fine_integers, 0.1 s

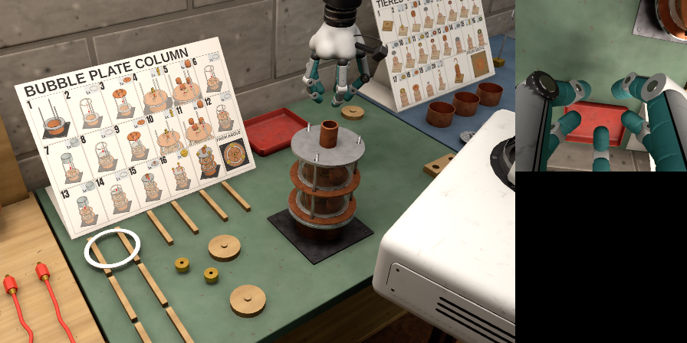R 505 -258 197, 0 -1 -100, 88 48 0, 44, tips 0 -30 146, 29 -9 147, 18 25 147, -18 24 147, -29 -9 146. Base. Camera 38 544 679, 51 -62 -60, -77 -64 0
50481,-25767,19651,15948,26988,-66,4429,0,-3001,14631,2879,-908,14653,1762,2466,14690,-1762,2442,14670,-2872,-922,14621,0,0,0

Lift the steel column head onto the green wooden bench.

48166,-21832,22176,18583,25363,-19,4419,0,-3013,14618,2842,-901,14642,1751,2401,14688,-1730,2369,14673,-2798,-904,14622,-2,0,0
